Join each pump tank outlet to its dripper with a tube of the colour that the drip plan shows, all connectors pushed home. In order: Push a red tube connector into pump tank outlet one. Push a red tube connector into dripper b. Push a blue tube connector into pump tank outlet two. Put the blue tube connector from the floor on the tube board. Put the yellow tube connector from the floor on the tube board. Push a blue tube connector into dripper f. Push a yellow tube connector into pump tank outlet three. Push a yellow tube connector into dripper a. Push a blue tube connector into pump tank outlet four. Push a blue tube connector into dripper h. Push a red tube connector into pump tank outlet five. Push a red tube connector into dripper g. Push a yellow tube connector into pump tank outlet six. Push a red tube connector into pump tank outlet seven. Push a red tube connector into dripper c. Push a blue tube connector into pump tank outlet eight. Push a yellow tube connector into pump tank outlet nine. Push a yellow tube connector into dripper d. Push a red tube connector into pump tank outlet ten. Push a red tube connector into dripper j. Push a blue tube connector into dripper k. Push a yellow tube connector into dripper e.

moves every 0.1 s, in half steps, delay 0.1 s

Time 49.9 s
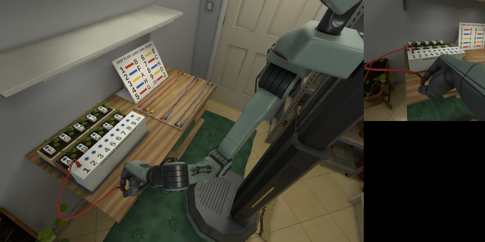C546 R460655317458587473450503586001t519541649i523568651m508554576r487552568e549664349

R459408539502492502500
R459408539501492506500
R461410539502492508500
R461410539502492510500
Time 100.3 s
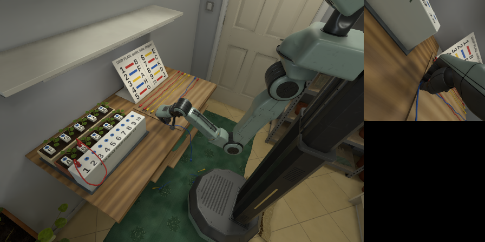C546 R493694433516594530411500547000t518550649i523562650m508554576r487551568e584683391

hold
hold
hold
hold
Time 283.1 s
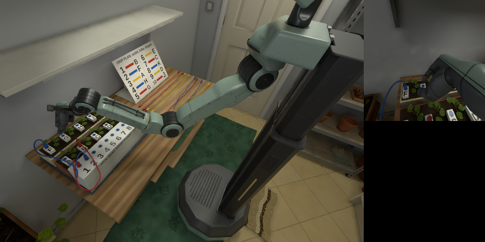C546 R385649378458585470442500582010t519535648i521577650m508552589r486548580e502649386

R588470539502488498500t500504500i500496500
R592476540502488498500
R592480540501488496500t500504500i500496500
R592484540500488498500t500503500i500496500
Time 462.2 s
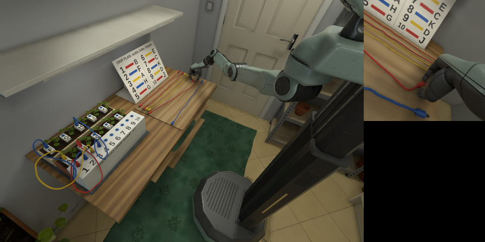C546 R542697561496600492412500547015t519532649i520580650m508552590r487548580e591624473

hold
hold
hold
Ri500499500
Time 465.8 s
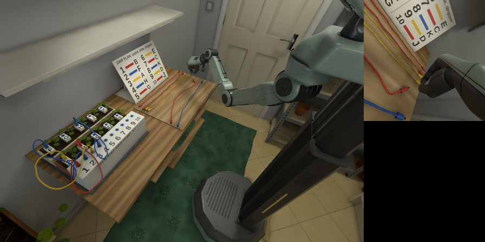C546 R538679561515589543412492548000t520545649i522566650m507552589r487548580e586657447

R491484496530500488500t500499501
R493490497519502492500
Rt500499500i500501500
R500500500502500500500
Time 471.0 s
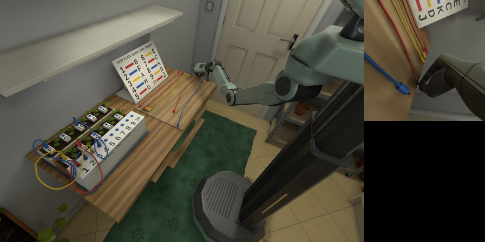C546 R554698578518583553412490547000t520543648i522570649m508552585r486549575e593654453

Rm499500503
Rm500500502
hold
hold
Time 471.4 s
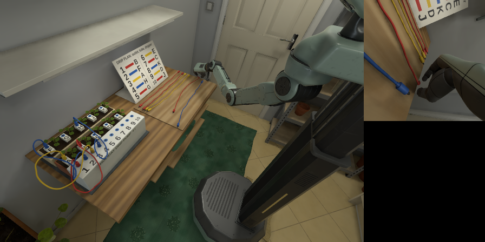C546 R554697578518583553412489547014t520533649i521579650m508552589r486548580e593654453

R501494504
R503490505
R503492504
hold
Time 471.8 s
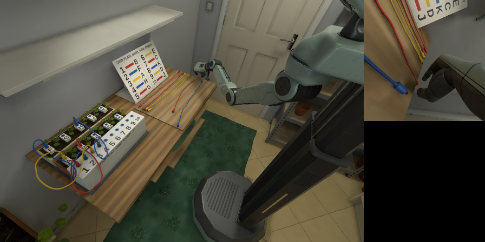C546 R554696578518582553412489547014t520533649i521579650m508552589r486548580e593653454

hold
hold
R500500500
hold
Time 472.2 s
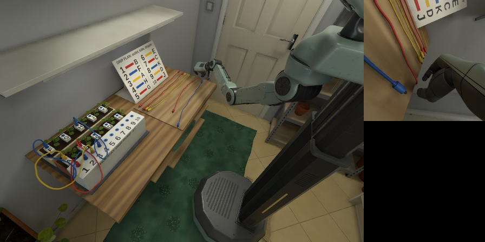C546 R554696578518583553412489547014t520533649i521579650m508552589r486548580e593653454

hold
hold
hold
hold
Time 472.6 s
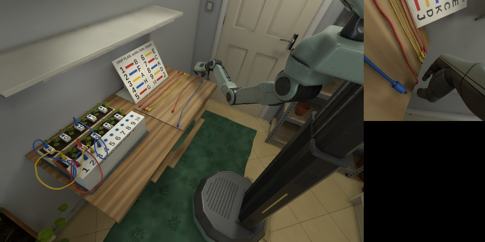C546 R554696579518583553412489547014t520533649i521579650m508552589r486548580e593653454

hold
hold
hold
R508474500496500501500
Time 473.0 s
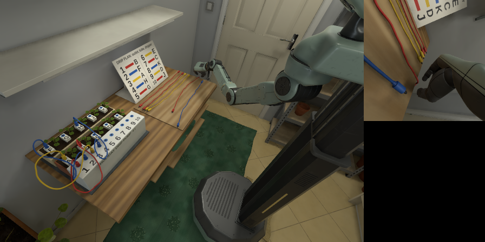C546 R554696579518583553412489547014t520533649i521579650m508552589r486548580e593653454

R520452500492500502500
R542462497483502506500
R564490495473504510500
R575500498468504511500
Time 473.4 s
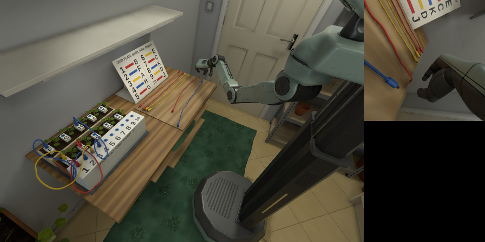C546 R561690578516588545413491548014t520533649i521579650m508552589r486548580e597650458

R575506498468504511500
R573506497470504511500
R571508495470504511500
R565504499471504510500
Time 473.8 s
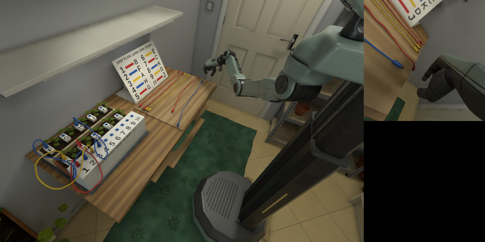C546 R577691576509597523415496552014t520533649i521579650m508552589r486548580e606640467

R559504498475502509500
R546504496481502506500
R524502497488502502500
hold
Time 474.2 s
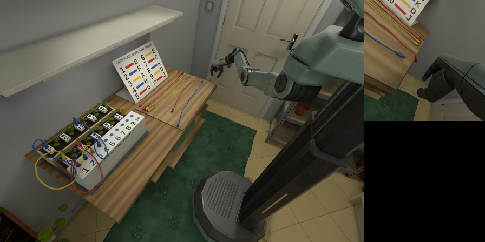C546 R589693574503600506416500555014t520533649i521579650m508552589r486548580e613628474

hold
hold
B502500500
B511500500
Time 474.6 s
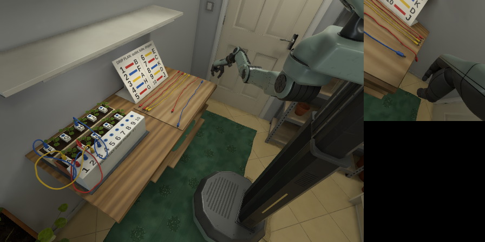C546 R588693574503600505416500555014t520533649i521579650m508552589r486548580e612628474

B525500500
B538500500
B545500500
B548500500
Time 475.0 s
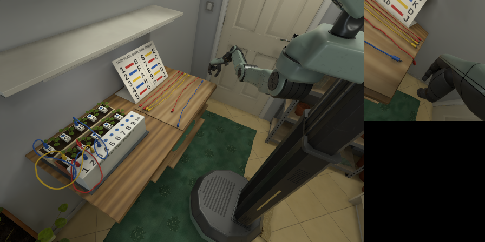C546 R578693580503600505416500555014t520533649i521579650m508552589r486548580e599628481

B546500500
B539500500
R502498500 B527500500
B513500500
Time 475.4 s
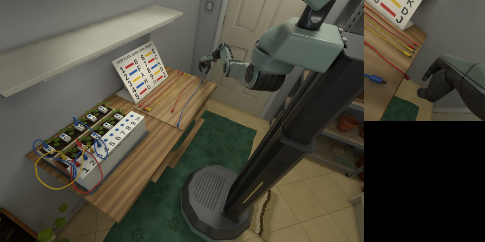C546 R560693589504600505416501555014t520533649i521579650m508552589r486548580e584627489

hold
hold
hold
hold
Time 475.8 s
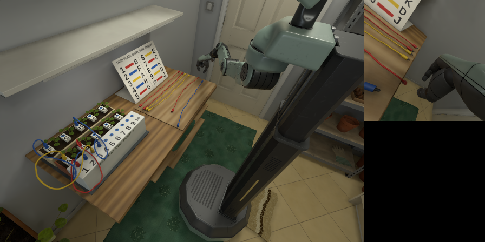C546 R560692590503600505416500555014t520533649i521579650m508552589r486548580e583627489

R492500489502500498500t500501500i500499500
R489496478t499505500i500496500
R488496470504498499500i500495500
R486496472504498497500t500505500i501495500
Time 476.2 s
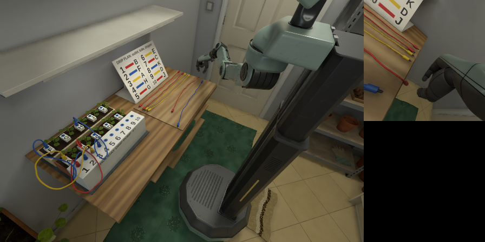C546 R558692587504600506416500554010t519535649i521577650m508552589r486548580e582637484

R484498473504498497500t500504500i500495500
R484496475t500504500i500495500
R486498474502500498500t500504500i500495500
R486496474504500497500t500504500i501495500
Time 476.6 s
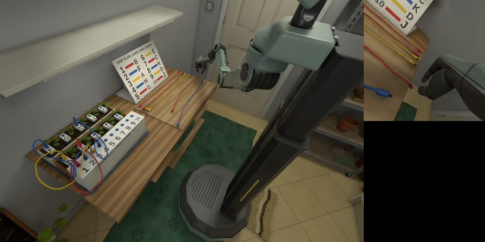C546 R555691581506599510416500554002t519541649i521571650m508552589r486548580e580646478

R484498473504498497500t500505500i501495500
R484498475504498497500t500505500i501494500
R486498474t500505500
R489498476502498498500t500505500
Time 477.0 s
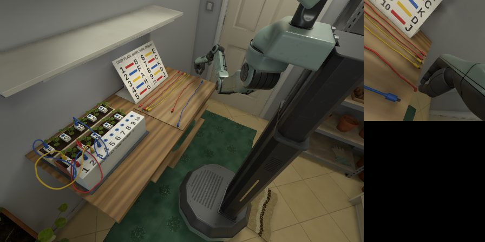C546 R551690576508599513415500553000t520546649i522565651m508552589r486548580e578652472

R487500478t500503499i500496499r500500499
R487506478502500500500t501508497i502490497m500500497r500500497
R490512482502500500500t500504498i501494498m500499496r500500496
R493516485m500500496r500500496
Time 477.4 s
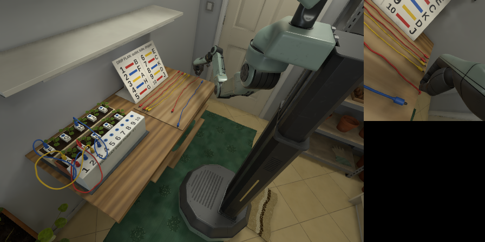C546 R549691571509599515415500552000t519548649i523562650m508552588r486548578e577657468

R494516489m500500496r500501497
R494516491r500501498
R497510495i501496499
Rt501506498i501493498
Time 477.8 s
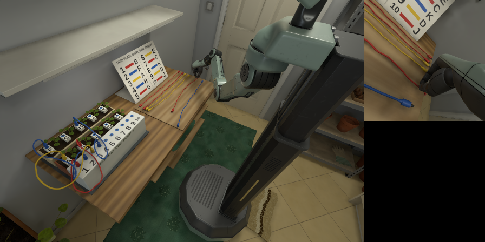C546 R547695569509599514415500552000t519548648i522563650m508552583r486549574e576659466

Rt501512497i502487496m500501498r500501498
Rt502515495i503484494m500500497r500501497
Rm500500496r500501497
R500508500i502485494m500500496r500501497
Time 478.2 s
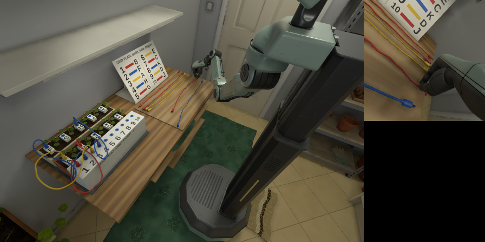C546 R548695568509599514415500552000t519549648i524561650m508553581r486550572e576659466

R502514500r500501497
R502512500m500501498
R500508502m500501498r500501498
R503506505
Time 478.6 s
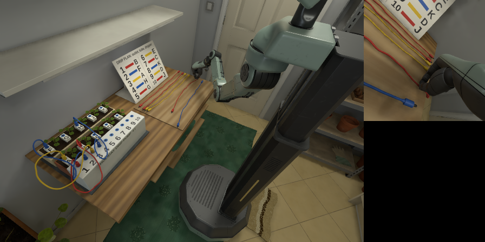C546 R548697569509599514415500552000t520549648i524562650m508553577r486551568e576659465

R509504512
R510504516
R510504516
R512504516
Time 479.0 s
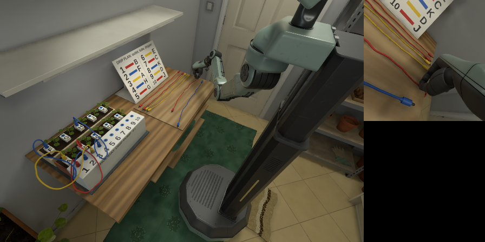C546 R549697571509599514415500552000t520549648i524562650m508554576r486552567e577657468

R511504514
R506504511
hold
hold
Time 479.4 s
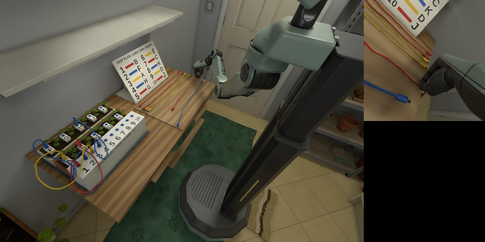C546 R551697574509599514415500552000t520549648i524562650m508554576r486552567e578655469

hold
hold
hold
hold
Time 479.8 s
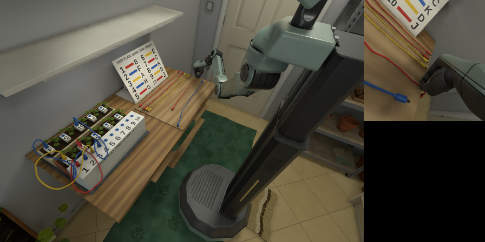C546 R551697574509599515415500552000t520549648i524562650m508554576r486552567e578655469

hold
hold
hold
hold
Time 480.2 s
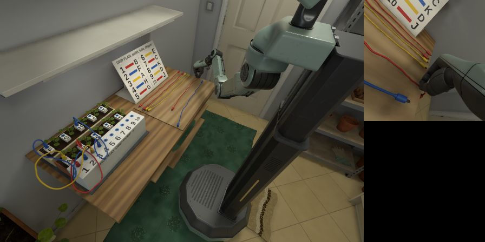C546 R551697574509599515415500552000t520549648i524562650m508554576r486552567e578655469

hold
hold
hold
hold
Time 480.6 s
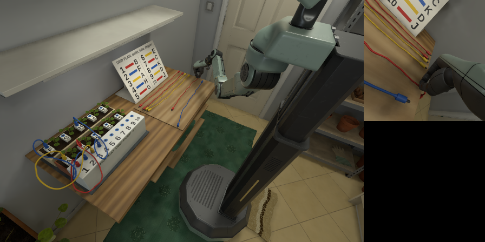C546 R551697574509599515415500552000t520549648i524562650m508554576r486552567e578655469

hold
R502484502
R505462505498502502500t501513495
R512450516494510511500t501506497i500493497m500499503r500499503
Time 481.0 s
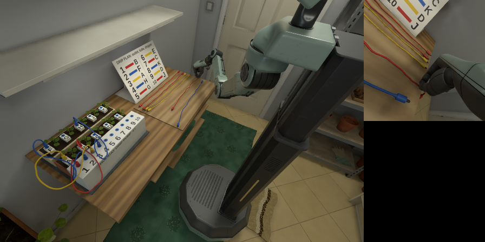C546 R551694574509599514415500552000t519549648i524562650m508554576r486552567e578654470

R522452528490518519500t501493500i499507500m500499507r500497508
R535456538487522523500t500485500i497517500m500497510r500498507
R539462541485522526500t500485501i497517500m500499509r500498508
R548466543487522525500i498511500m500500504r500499506
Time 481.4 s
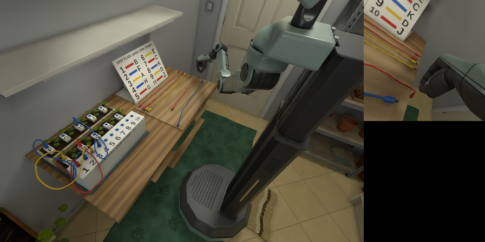C546 R556684580496600506423493564004t520539648i522573650m508551585r486549575e584645478

R554470544487522525500m500500503
R554476544487522523500m500501502
R552480542488520521500
R537486529493514516500
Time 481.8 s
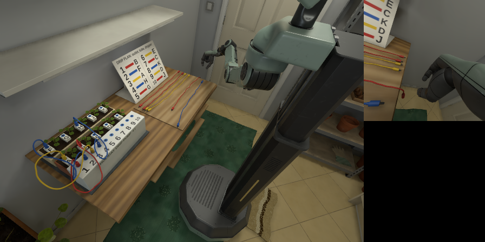C546 R567678589477597497437488577014t519533649i521580650m508552589r486548580e593630487

R517494511
hold
R498498500
hold
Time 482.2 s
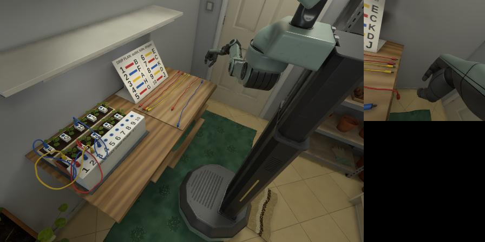C546 R570677592472596496441486579014t519533649i521580650m508552589r486548580e595627488

hold
hold
hold
R500504500
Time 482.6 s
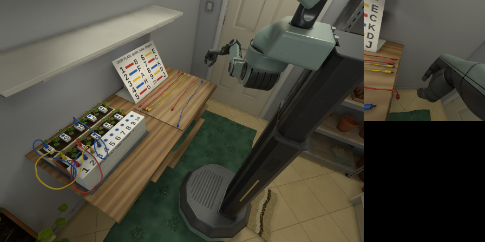C546 R570677592472596496441486579014t519533649i521580650m508552589r486548580e595627488

R500516500e500518498
R500530500e500536498
R500544498e500546498
R500550500e500544500
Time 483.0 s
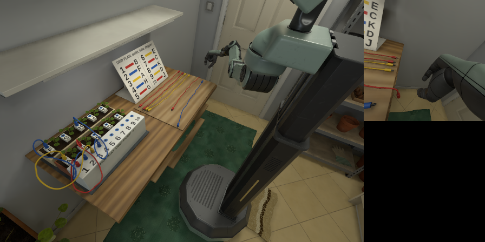C546 R570682592472596496441486579014t519533649i521580650m508552589r486548580e595634488

R500552500e500544500
R500546500e500544500
R500546500e500544500
R500544500e500544500
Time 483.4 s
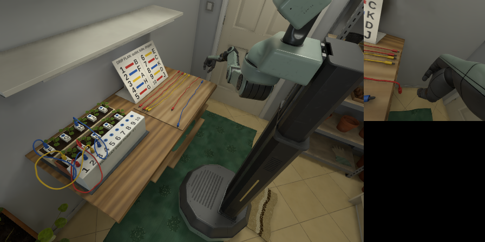C546 R570693592472596496441486579014t519533649i521580650m508552589r486548580e595644488

R500542500e500544498
R500540500e500544498
R500534498e500546498
R500520500e500534498
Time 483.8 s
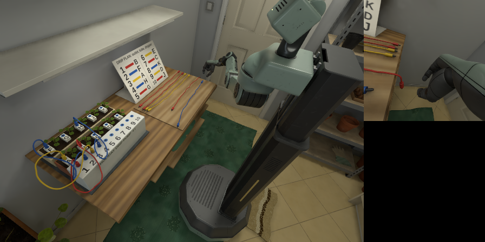C546 R570703592472596496441486579014t519533649i521580650m508552589r486548580e595654488

R500506500e500512500
hold
hold
hold
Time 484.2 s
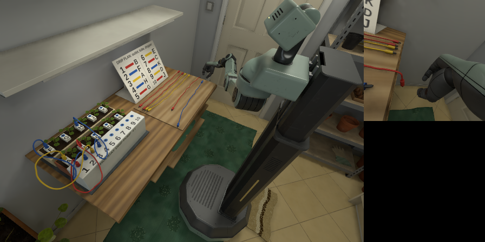C546 R570704592472596496441486579014t519533649i521580650m508552589r486548580e595655488

hold
R483512487492496502500
R468522472486490503500
R460526467484488501500
